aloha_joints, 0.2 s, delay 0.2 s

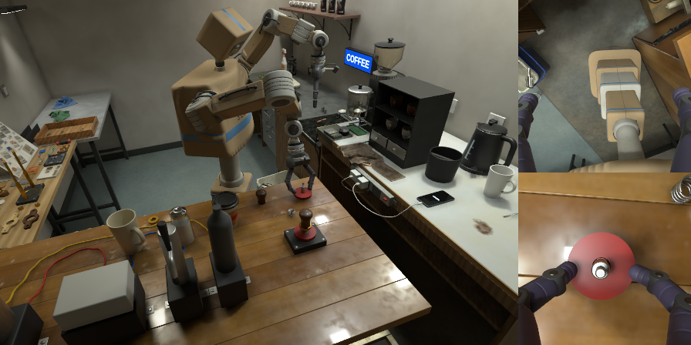R joints 114 11 -130 116 -69 0 -23, 370 -256 1131, 17 -31 -93, -86 -50 1, 49, tips 0 -35 146, 0 31 146. L joints 144 -7 -129 74 -62 63 -102, 401 85 1373, 0 0 -100, 0 -100 0, 126, tips 0 75 146, 0 -74 147. Torso joints 725. Base. Camera 419 -1200 1829, -18 82 -55, 98 19 -5
[2.506, -0.122, -2.250, 1.294, -1.082, 1.098, -1.782, 1.00, 0.000, 0.075, 0.146, 0.000, -0.074, 0.147, 1.997, 0.199, -2.262, 2.029, -1.206, 0.000, -0.394, 0.39, 0.000, -0.035, 0.146, 0.000, 0.031, 0.146, 0.725, 0.000, 0.000, 0.000]

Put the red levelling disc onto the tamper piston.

[2.506, -0.123, -2.253, 1.291, -1.081, 1.101, -1.783, 1.00, 0.000, 0.075, 0.146, 0.000, -0.074, 0.147, 1.991, 0.201, -2.265, 2.027, -1.200, -0.005, -0.397, 0.98, 0.000, -0.073, 0.147, 0.000, 0.069, 0.148, 0.725, 0.000, 0.000, 0.000]
